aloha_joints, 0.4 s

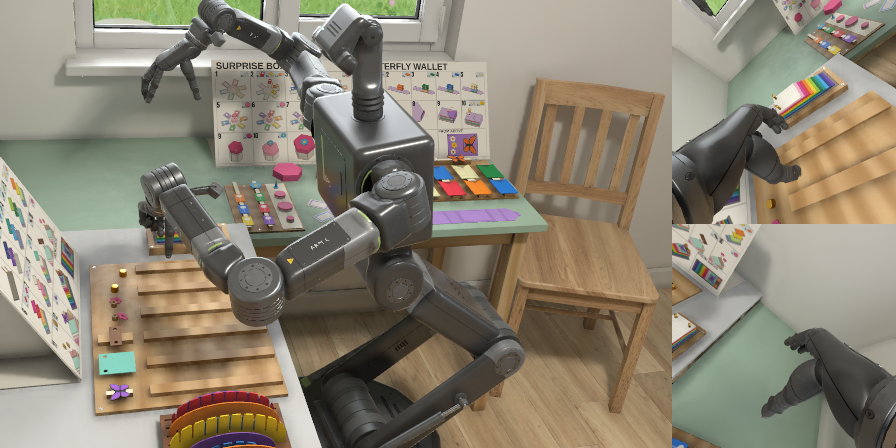R joints 100 99 -59 122 -88 84 -155, 368 -429 255, 0 0 -100, 100 0 0, 96, tips 15 -12 123, 21 106 124, 4 106 125, -13 107 122, -28 104 102. L joints 79 19 -69 96 87 -71 -23, 444 -63 80, -1 -2 -100, 7 100 -2, 63, tips 15 -8 125, 24 -85 126, 7 -86 125, -10 -40 66, -21 -39 60. Torso joints 193. Base. Camera 711 1493 1060, -33 -80 -50, -94 33 10
[1.375, 0.339, -1.196, 1.678, 1.524, -1.236, -0.409, 0.65, 0.015, -0.008, 0.125, 0.024, -0.085, 0.126, 0.007, -0.086, 0.125, -0.010, -0.040, 0.066, -0.021, -0.039, 0.060, 1.748, 1.723, -1.027, 2.130, -1.531, 1.468, -2.711, 1.00, 0.015, -0.012, 0.123, 0.021, 0.106, 0.124, 0.004, 0.106, 0.125, -0.013, 0.107, 0.122, -0.028, 0.104, 0.102, 0.193, 0.000, 0.000, 0.000]

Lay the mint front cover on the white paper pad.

[1.332, 0.522, -1.119, 1.624, 1.641, -1.299, -0.656, 0.66, 0.015, -0.008, 0.125, 0.024, -0.086, 0.126, 0.007, -0.086, 0.125, -0.010, -0.040, 0.065, -0.021, -0.039, 0.059, 1.748, 1.724, -1.027, 2.129, -1.531, 1.467, -2.713, 1.00, 0.015, -0.012, 0.123, 0.021, 0.106, 0.124, 0.004, 0.106, 0.125, -0.013, 0.107, 0.122, -0.028, 0.104, 0.102, 0.193, 0.000, 0.000, 0.000]
